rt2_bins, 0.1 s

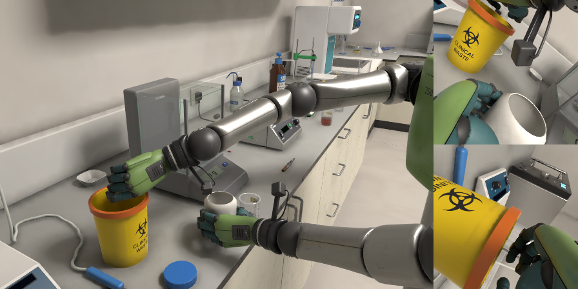R 845 64 1069, 86 -39 -33, 37 92 -12, 11, tips 17 28 106, 18 66 108, 6 43 74, -10 41 66, -22 39 59. L 605 11 965, 23 -94 -27, -97 -24 1, 72, tips 14 -4 124, 21 -91 125, 4 -91 125, -12 -90 122, -27 -87 109. Camera 623 745 1448, -1 -92 -38, -100 1 0

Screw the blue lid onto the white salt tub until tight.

0 125 128 137 130 130 128 226 128 128 128 128 128 128 128 128 128 128 128 128 128 128 128 128 128 128 128 128 128 105 128 128 128 128 128 128 128 128 128 128 128 128 128 128 128
